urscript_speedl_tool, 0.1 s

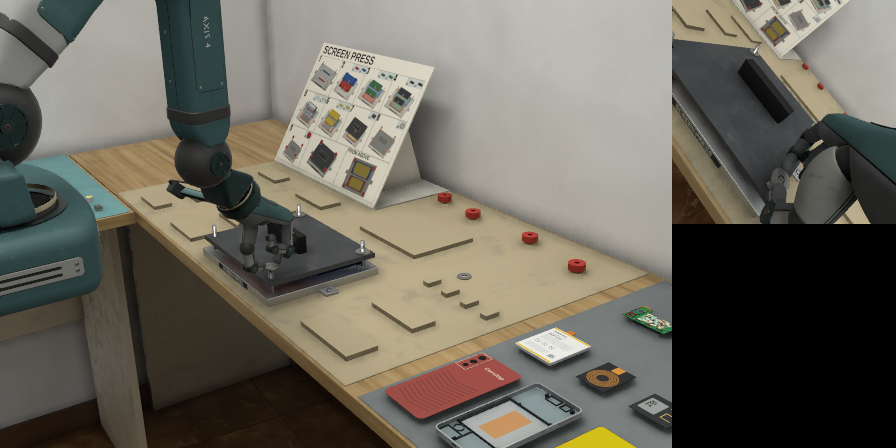R -117 515 1143, 1 100 1, 70 -2 72, 9, tips 18 29 107, 18 63 108, 6 44 65. Base. Camera 568, -1 36 93, 100 3 0

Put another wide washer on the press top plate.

speedl(in_tool([0.006, -0.004, -0.002, 0.00, 0.00, 0.00]), a=5)
rq_move(255)
set_thumb([0.000, 0.000, 0.000])
set_index([0.000, 0.000, 0.000])
set_middle([0.000, 0.000, 0.000])
set_base([0.000, 0.000, 0.00])
